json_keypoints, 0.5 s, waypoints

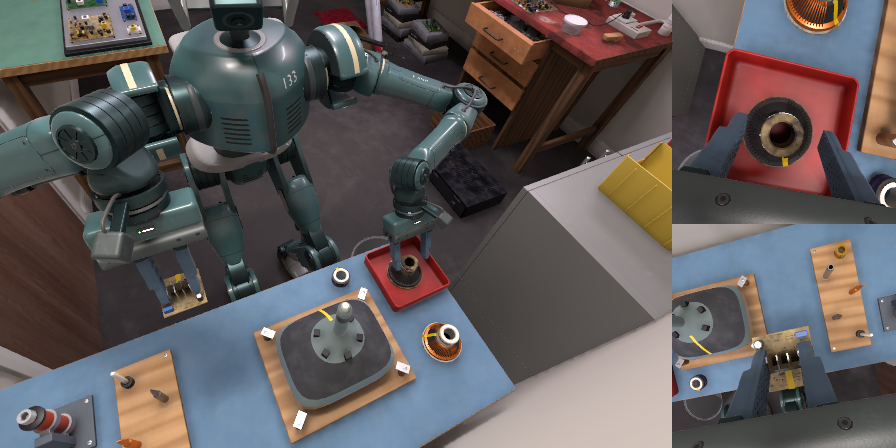R 461 -254 332, 34 -2 -94, -7 -100 0, 27. L 470 191 74, 44 -3 -90, -6 -100 0, 66. Base. Camera 719 -207 763, -48 34 -81, 49 87 8
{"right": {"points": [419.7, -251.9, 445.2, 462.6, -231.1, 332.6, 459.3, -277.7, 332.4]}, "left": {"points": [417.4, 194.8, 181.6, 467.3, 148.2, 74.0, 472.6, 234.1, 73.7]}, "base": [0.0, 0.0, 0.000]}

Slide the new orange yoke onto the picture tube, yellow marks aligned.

{"right": {"points": [420.2, -252.2, 445.1, 462.1, -244.4, 332.4, 460.6, -264.8, 332.3]}, "left": {"points": [578.7, 156.3, 190.5, 636.4, 121.1, 82.4, 624.1, 206.3, 82.3]}, "base": [0.1, 0.0, 0.000]}
